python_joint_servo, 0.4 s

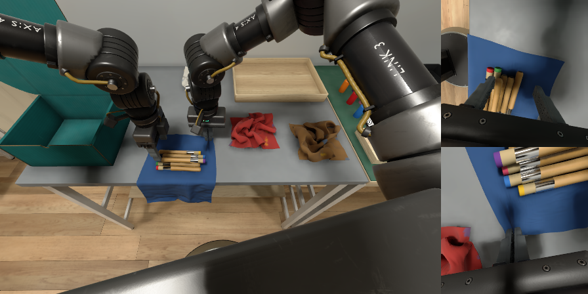R joints 109 4 -127 98 -53 15 18, 512 -72 14, 0 0 -100, 27 96 0, 3. L joints 114 8 -122 107 -56 15 81, 480 85 52, 0 -1 -100, 96 -28 0, 69. Torso joints 630. Base. Head -14 55. Camera 120 -17 515, 56 -14 -82, -24 -97 0
right.servo_j([1.910, 0.070, -2.208, 1.704, -0.922, 0.261, 0.313])
right.gripper.move(0.003)
left.servo_j([1.983, 0.143, -2.130, 1.873, -0.977, 0.254, 1.407])
left.gripper.move(0.069)
torso.move(0.630)
base.move(0.000, 0.000, 0.000)
head.move(-0.243, 0.961)

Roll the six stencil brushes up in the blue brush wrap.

right.servo_j([1.906, 0.070, -2.210, 1.702, -0.920, 0.258, 0.312])
right.gripper.move(0.005)
left.servo_j([1.981, 0.163, -2.150, 1.845, -0.982, 0.263, 1.362])
left.gripper.move(0.061)
